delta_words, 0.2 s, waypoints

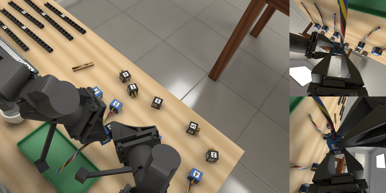R 12 587 284, -21 29 93, -27 -94 23, 27. L -22 579 266, 77 60 22, -50 35 80, 29. Camera 699, 12 83 55, 99 -15 0

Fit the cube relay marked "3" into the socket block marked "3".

R away 2 tipaway 0 close 10 L away 2 tipaway 0 close 10
